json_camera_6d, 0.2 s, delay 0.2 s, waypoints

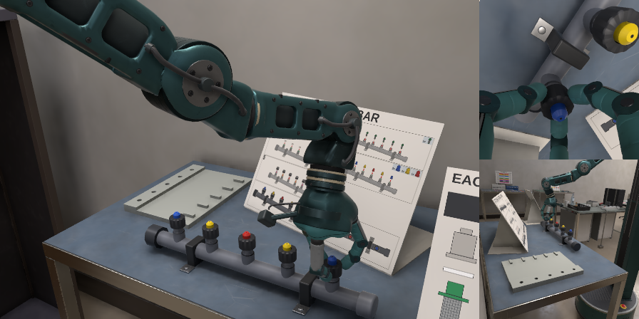R 152 174 803, 18 82 54, 46 -56 69, 26, tips 0 -23 152, 16 9 151, -19 11 152. Base. Camera 556, -6 -93 -37
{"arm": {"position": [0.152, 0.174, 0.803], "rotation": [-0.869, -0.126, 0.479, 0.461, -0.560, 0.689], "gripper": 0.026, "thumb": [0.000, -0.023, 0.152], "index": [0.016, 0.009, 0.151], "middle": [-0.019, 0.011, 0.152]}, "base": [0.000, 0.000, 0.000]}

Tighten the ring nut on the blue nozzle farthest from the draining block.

{"arm": {"position": [0.152, 0.174, 0.802], "rotation": [-0.091, -0.364, 0.927, 0.949, -0.315, -0.031], "gripper": 0.012, "thumb": [0.000, -0.002, 0.143], "index": [-0.004, -0.002, 0.139], "middle": [0.005, -0.005, 0.137]}, "base": [0.000, 0.000, 0.000]}
